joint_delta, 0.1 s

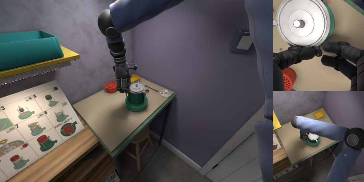R joints 135 15 -123 112 -65 32 22, 671 -36 162, 2 -14 -99, -92 38 -7, 12, tips 0 -18 159, 15 16 160, -15 17 160. Torso joints 524. Base. Head -8 36. Camera 142 -16 535, 80 -12 -59, -15 -99 0

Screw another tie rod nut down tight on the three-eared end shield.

R516489477499527507263499t500500500i500499500m500500500 E500500
